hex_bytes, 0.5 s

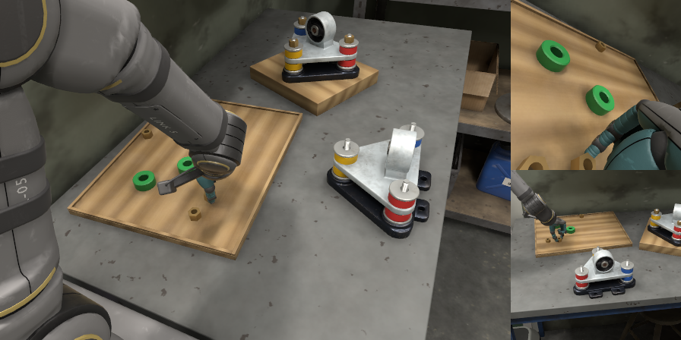R -108 489 486, 0 100 0, -30 0 95, 7, tips 13 25 104, 14 52 105, 5 37 59. Base. Camera 516, -4 67 74, 100 6 0

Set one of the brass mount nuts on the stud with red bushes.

60F6EF6697FE7FB7B5FFF8008008008008008008018017DD800800800
